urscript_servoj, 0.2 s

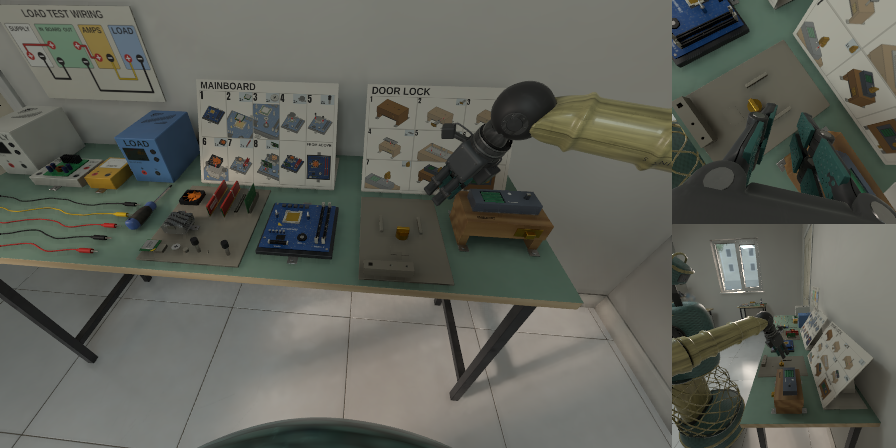R joints 111 53 79 118 95 66 22, 706 -135 947, 31 29 -91, 69 -72 0, 30. Torso joints 488. Camera 132 12 1343, 73 12 -68, 16 -99 0
servoj([1.9450, 0.9246, 1.3724, 2.0590, 1.6560, 1.1536, 0.3821])
rq_move(188)
set_torso([0.488])

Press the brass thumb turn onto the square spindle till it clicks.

servoj([1.8580, 0.9436, 1.4189, 2.0337, 1.7909, 1.0574, -0.0600])
